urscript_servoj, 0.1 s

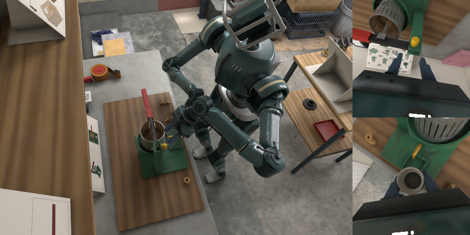R joints 47 12 -78 118 -156 90 53, 362 82 951, 44 32 -84, 60 -80 0, 55. L joints 98 56 -79 121 -107 83 -124, 490 200 1176, 57 -8 -81, 15 99 0, 45. Torso joints 471. Base. Camera 691 644 2050, -25 -49 -83, -92 39 5
servoj([0.8237, 0.2065, -1.3623, 2.0512, -2.7147, 1.5693, 0.9300]) # right
rq_move(128) # right
servoj([1.7082, 0.9849, -1.3824, 2.1115, -1.8648, 1.4472, -2.1619]) # left
rq_move(150) # left
set_torso([0.471])
set_base([0.000, 0.000, 0.0000])

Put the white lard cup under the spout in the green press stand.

servoj([0.8347, 0.1442, -1.4672, 1.9642, -2.7595, 1.5063, 1.0064]) # right
rq_move(151) # right
servoj([1.7073, 0.9851, -1.3827, 2.1117, -1.8655, 1.4458, -2.1619]) # left
